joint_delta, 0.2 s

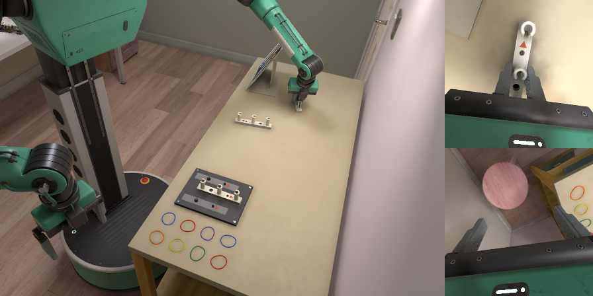R joints 51 68 -71 118 69 -81 49, 458 -352 976, 0 0 -100, 0 100 0, 110. L joints 36 66 -66 73 63 -73 -41, 453 653 817, -21 27 -94, 80 61 -1, 22. Torso joints 791. Base. Camera 941 -489 1632, -44 58 -68, 77 64 5

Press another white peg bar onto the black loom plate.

R500501500501500500500500 L507525508540505479507490 B500500500
